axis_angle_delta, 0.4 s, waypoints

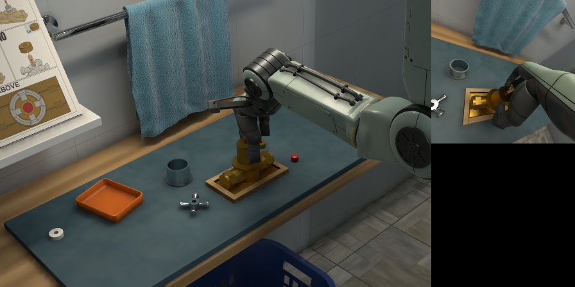R 443 -203 86, 0 0 -100, 61 -79 0, 29, tips 22 23 129, 22 90 131, 8 52 89, -13 49 80. Camera -98 792 814, 45 -72 -53, -87 -50 -6

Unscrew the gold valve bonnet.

position: -0.1 0.2 0.0; rotation: 0.00 0.01 -1.00 25.7; thumb: 0.0 0.0 0.1; index: 0.0 0.0 0.0; middle: 0.0 0.0 0.0; ring: 0.0 0.0 -0.1
